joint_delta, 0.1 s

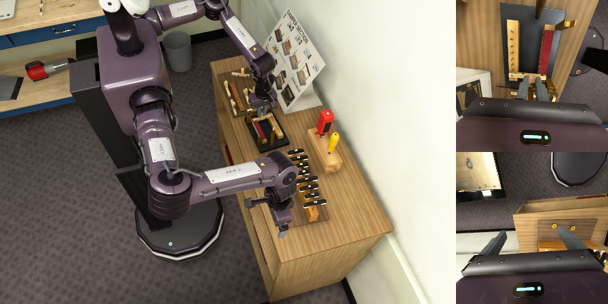R joints 5 108 -19 107 -72 14 106, 362 -496 213, 0 0 -100, 0 100 0, 110. L joints 94 8 -118 80 -64 9 -103, 495 20 93, 0 0 -100, -100 -7 0, 13. Torso joints 838. Base. Camera 149 -869 1229, 11 54 -83, 96 -26 -4

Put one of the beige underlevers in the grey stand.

L500501501501501500500511 B500500500
